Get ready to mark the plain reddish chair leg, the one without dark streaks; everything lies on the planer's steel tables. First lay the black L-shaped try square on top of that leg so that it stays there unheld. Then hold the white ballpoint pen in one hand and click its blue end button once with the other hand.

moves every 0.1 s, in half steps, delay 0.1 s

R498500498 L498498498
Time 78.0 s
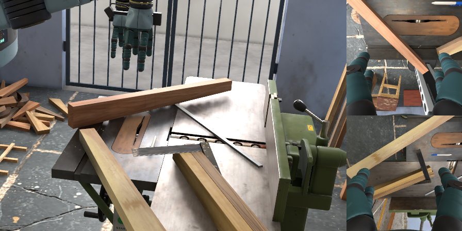C523 R485613612500600500511500599112t519434631i519566631m481566631r481434631e423574569 L467640719500600500490500401112t519566631i519434631m481434631r481566631e417597776

hold
hold
hold
R496498499
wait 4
L498500498t500499500i500501500m500501500r500499500
L500502488498496500500t500488500i500512500m500512500r500488500
L504504473496492503500
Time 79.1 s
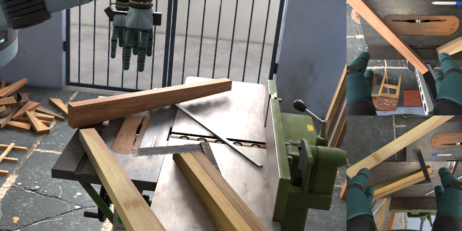C523 R485613612500600500511500599112t519434631i519566631m481566631r481434631e423574569 L467640719500600500490500401112t519565631i519435631m481435631r481565631e417597776

L512510446493482507500t500489500i500511500m500511500r500489500
L520514420490476512500t500489500i500511500m500511500r500489500
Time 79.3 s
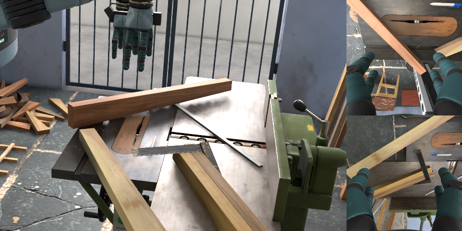C523 R485613612500600500511500599112t519434631i519566631m481566631r481434631e423574569 L467641717499600499492499400098t519557631i519442632m481442632r481558632e418597775

L527518397486468516500t500489497i500511499m500511499r500489499
L531520382484464517500t500489493i500511495m500511495r500489495
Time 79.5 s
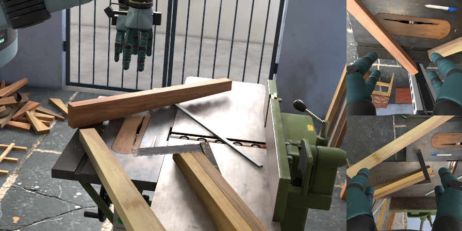C523 R485613612500600500511500599112t519434631i519566631m481566631r481434631e423574569 L470642709495600495501495400084t519549631i519449631m481449631r481551631e423597772

L531522374482460517500t500486485i500511488m500511488r500489488
L531522372482460517500t500485483i500517482m500517482r500483482
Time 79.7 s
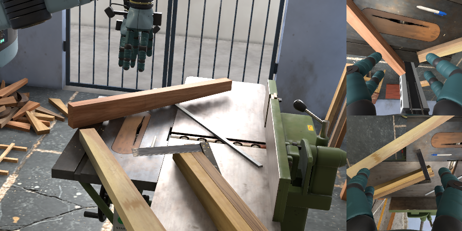C523 R485613612500600500511500599112t519434631i519566631m481566631r481434631e423574569 L472644701491599491509492401073t519543629i519455630m481455630r481545630e429598766

L529522372480460517500t500488487i500514484m500514484r500485484e559514420
L531522372480460517500t500497499i500509497m500509497r500491497e550514420
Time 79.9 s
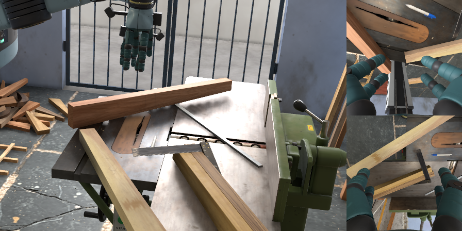C523 R485613612500600500511500599112t519434631i519566631m481566631r481434631e423574569 L475646688486598484524487404049t519531615i519466619m481466619r481534619e435599759

L531524372480460515500t500498498i500503496m500503496r500497496
L531524374480460515500t500494497i500508497m500508497r500492497
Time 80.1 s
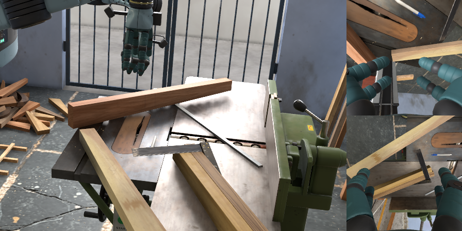C523 R485613612500600500511500599112t519434631i519566631m481566631r481434631e423574569 L478648677483596477536484408042t519529614i519471616m481471616r481529615e440600752

L531524374480458515500t500486492i500518490m500518490r500482490
L531522374480458517500t500499499i500502498m500502498r500498498
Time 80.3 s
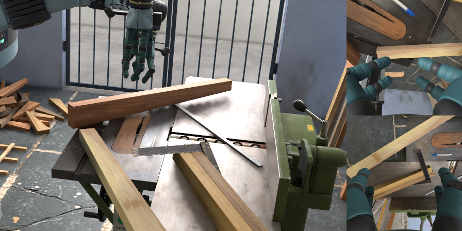C523 R485613612500600500511500599112t519434631i519566631m481566631r481434631e423574569 L481650666481593470548482414034t519525611i519475613m481475613r481525613e444602745

L531522372480458517500t500505502i500495500m500495500r500505500
L529522374480460515500t500508503r500510502
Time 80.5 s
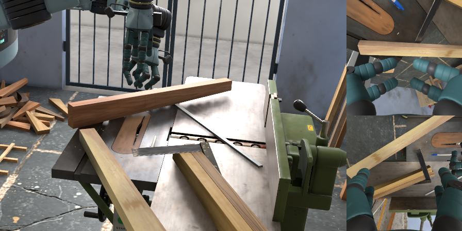C523 R485613612500600500511500599112t519434631i519566631m481566631r481434631e423574569 L484652655480591463559480422025t519522610i519481610m481481610r481519610e446604737

L529522382482462515500
L525518395484464513500
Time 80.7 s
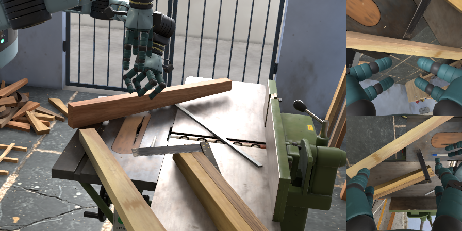C523 R485613612500600500511500599112t519434631i519566631m481566631r481434631e423574569 L486654646480588457566480428035t519526612i519475611m481475611r481525611e448606729

L520514418487472510500
L514510445491480505500
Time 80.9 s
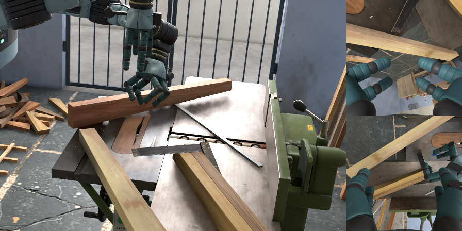C523 R485613611500600500511500599112t519434631i519566631m481566631r481434631e423574569 L489656634481584450576481438038t519528612i519473612m481473612r481527612e449608721

L506504471
hold
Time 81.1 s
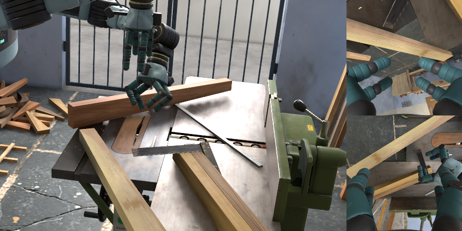C523 R485613611500600500511500599112t519434631i519566631m481566631r481434631e423574569 L490657630482583447580481442038t519528612i519473612m481473612r481527612e449609717

hold
hold
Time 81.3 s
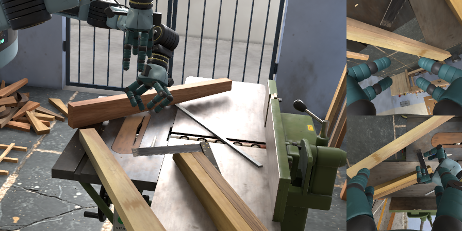C523 R485613611500600500511500599112t519434631i519566631m481566631r481434631e423574569 L491657629482583447580481443038t519528612i519473612m481473612r481527612e449610715

hold
hold
hold
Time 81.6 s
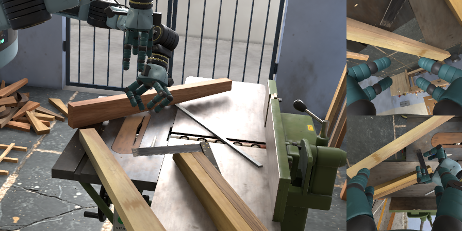C523 R485613611500600500511500599112t519434631i519566631m481566631r481434631e423574569 L491657629483583446580480443038t519528612i519473612m481473612r481527612e449610716

L496498503
hold
hold
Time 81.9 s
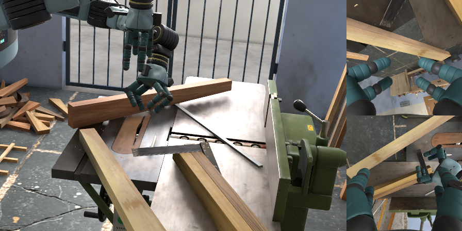C523 R485613611500600500511500599112t519434631i519566631m481566631r481434631e423574569 L491657629483583446580480443038t519528612i519473612m481473612r481527612e449610716

L496498503
hold
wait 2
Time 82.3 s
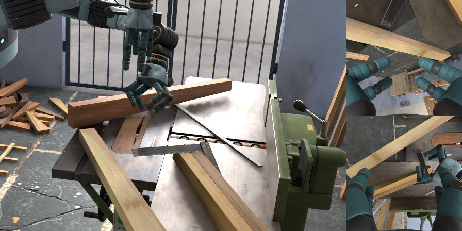C523 R485613611500600500511500599112t519434631i519566631m481566631r481434631e423574569 L490657629483583446580480443038t519528612i519473612m481473612r481527612e449610716

R498508502e503510504 L498508502e499508496
R498522502e503524504 L498522502e499522496
R498540500e502542502 L498540502e499540496
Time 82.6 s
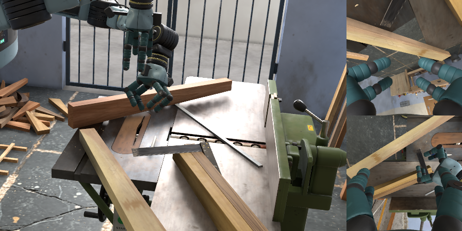C523 R485613611500600500511500599112t519434631i519566631m481566631r481434631e423574569 L490657629483583446580480443038t519528612i519473612m481473612r481527612e449610716

R498556500e502554500 L498554500e499552496
R498562500e502558500 L498562500e499558496
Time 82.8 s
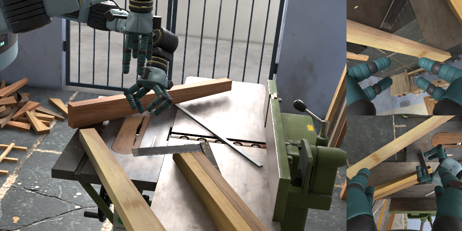C523 R485615612500600500511500599112t519434631i519566631m481566631r481434631e423577569 L490659629483583446580480444038t519528612i519473612m481473612r481527612e449613716

R496560501e502558502 L496560501e499558496
R496556503e502558502 L496556503e500558498
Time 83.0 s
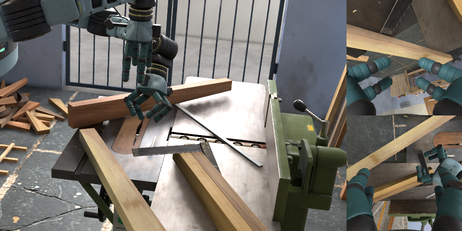C523 R485622611500600500511500599112t519434631i519566631m481566631r481434631e423582568 L491666629483583446580480444038t519528612i519473612m481473612r481527612e449618716

R496552503e503556504 L496552503e500556498
R498554502e503556504 L498552502e499556496
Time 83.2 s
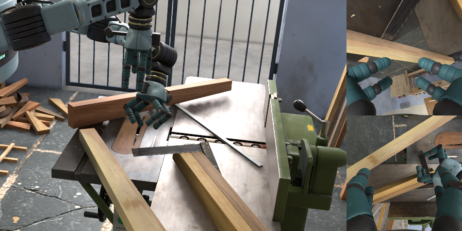C523 R485627611500600500511500599112t519434631i519566631m481566631r481434631e423587568 L490671629483583446580480443038t519528612i519473612m481473612r481527612e449623716

R498552500e503556504 L498552500e499554496
R498546500e503554506 L498546500e499552496
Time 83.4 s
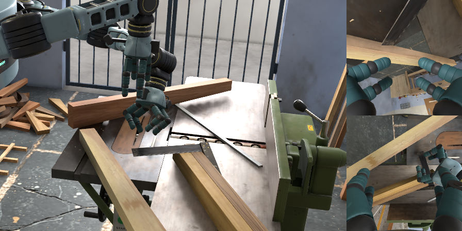C523 R485631612500600500511500599112t519434631i519566631m481566631r481434631e423591568 L490674629483583446580480444038t519528612i519473612m481473612r481527612e449627716

R498530500e503542506 L498532500e500540498
R496514503
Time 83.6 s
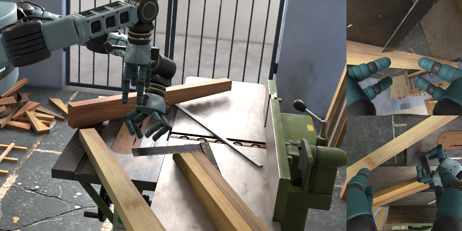C523 R485635611500600500511500599112t519434631i519566631m481566631r481434631e423596568 L490679629483583446580480444038t519528612i519473612m481473612r481527612e449632716

hold
hold
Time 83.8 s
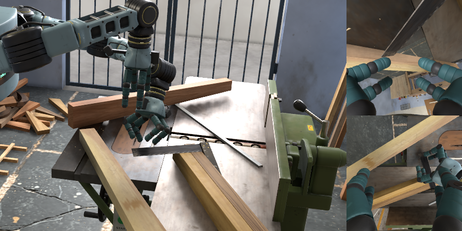C523 R485638611500600500511500599112t519434631i519566631m481566631r481434631e423599569 L491682629483583446580480444038t519528612i519473612m481473612r481527612e449634716

hold
hold
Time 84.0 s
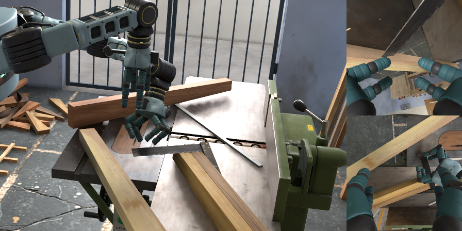C523 R485638612500600500511500599112t519434631i519566631m481566631r481434631e423599569 L491682629483583446580480443038t519528612i519473612m481473612r481527612e449634716

L496512503
L495524505
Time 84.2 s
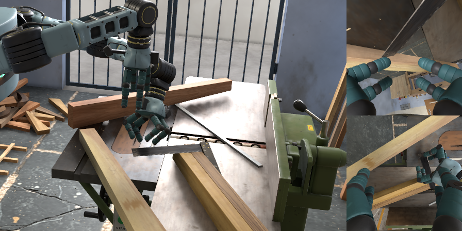C523 R485638612500600500511500599112t519434631i519566631m481566631r481434631e423599569 L491682629483583446580480443038t519528612i519473612m481473612r481527612e449634716

L495544509498498500500
L495554507
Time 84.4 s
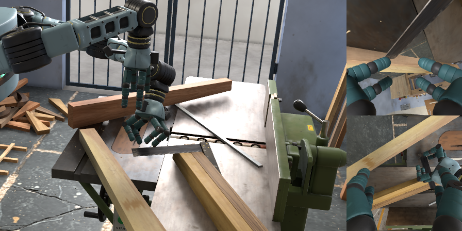C523 R485638612500600500511500599112t519434631i519566631m481566631r481434631e423599569 L490685629483583446580480443038t519528612i519473612m481473612r481527612e449635716

L498548498
L500532488
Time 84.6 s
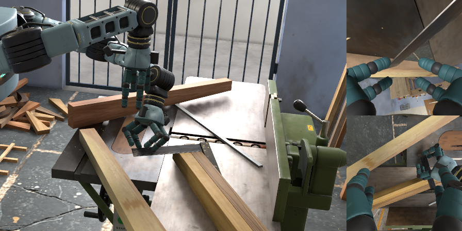C523 R485638612500600500511500599112t519434631i519566631m481566631r481434631e423599569 L490690630483582446581480444038t519528612i519473612m481473612r481527612e448638717

L502518486t500496499i500505498m500505498r500494498
L502510490t500497498i500502498m500502498r500497498
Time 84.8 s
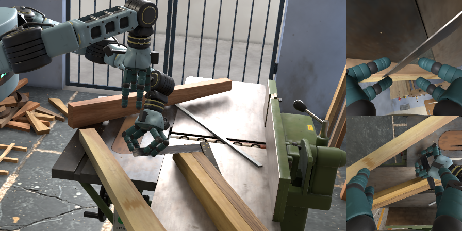C523 R485638612500600500511500599112t519434631i519566631m481566631r481434631e423599569 L490692629483582446581480444038t519527612i519473612m481473612r481527612e448639715

L499508494i500502498m500502498
L500506498t500499498i500502499m500502499r500498499
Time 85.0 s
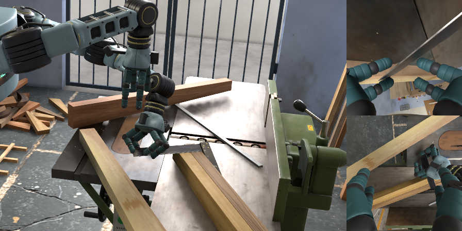C523 R485638611500600500511500599112t519434631i519566631m481566631r481434631e423599569 L491693628483582446581480444033t519525611i519476610m481476610r481524610e448640713

L498506498500504498500t500498499i500503499m500503499r500497499
L498506498502506498500t500496499i500504499m500506499r500494499
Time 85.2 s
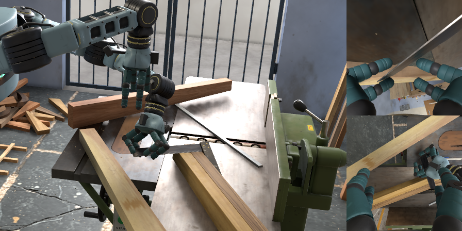C523 R485638612500600500511500599112t519434631i519566631m481566631r481434631e423599569 L491694627483582446581480444032t519524610i519476610m481476610r481524610e448640713

L498504498504510497500t500495500i500505500
L498504498503514495500t500495500i500505500m500505500r500495500
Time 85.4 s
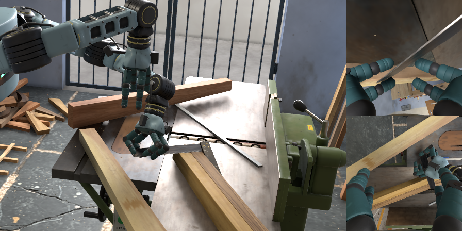C523 R485638612500600500511500599112t519434631i519566631m481566631r481434631e423599569 L491694627482582446579480442027t519522609i519478609m481479609r481521609e447640712

L498504500503516495500t500495500i500505500m500505500r500495500
L498504500503518495500t500495500i500505500m500505500r500495500
